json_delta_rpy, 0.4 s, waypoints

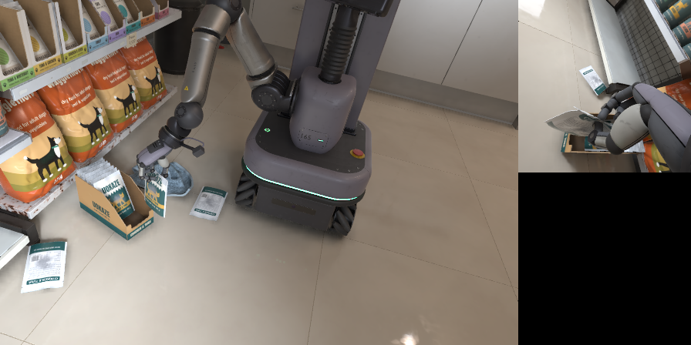R 417 -369 213, 0 1 -100, 67 -74 -1, 1, tips 14 23 91, 17 36 88, 5 38 53, -8 36 47. Camera 1085 -10 829, -80 -11 -59, -24 96 16

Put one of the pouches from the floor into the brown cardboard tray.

{"arm": {"position": {"x": -9.1, "y": -48.0, "z": 15.6}, "rotation": {"roll": -0.1, "pitch": 0.0, "yaw": -20.3}, "grip": 0.00, "thumb": {"thumb_x": 0.5, "thumb_y": 3.0, "thumb_z": -2.7}, "index": {"index_x": 0.6, "index_y": -2.5, "index_z": -0.9}, "ring": {"ring_x": 0.0, "ring_y": -0.8, "ring_z": 0.7}}}
